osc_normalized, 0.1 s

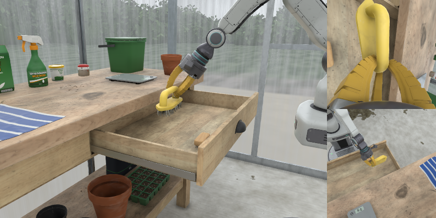R 590 199 186, 55 21 -81, 74 32 59, 22. Camera 144 1074 411, 47 -84 -28, -87 -49 1

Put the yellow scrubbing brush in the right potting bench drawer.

[-0.026, -0.002, -0.120, 0.000, 0.000, 0.000, 0.98]
